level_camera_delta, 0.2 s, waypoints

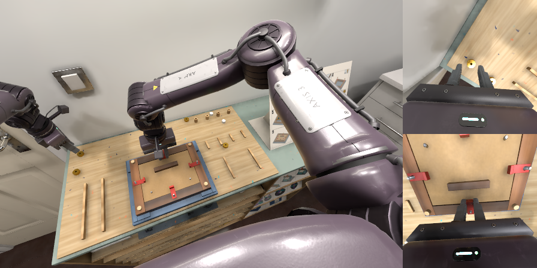R -144 554 335, 0 100 0, -93 0 -36, 15. L -513 561 377, 9 99 11, 78 0 -63, 36. Base. Camera 632, 0 78 62, 100 0 0

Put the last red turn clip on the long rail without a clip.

R500512500500500500485 L502515499 B500500500
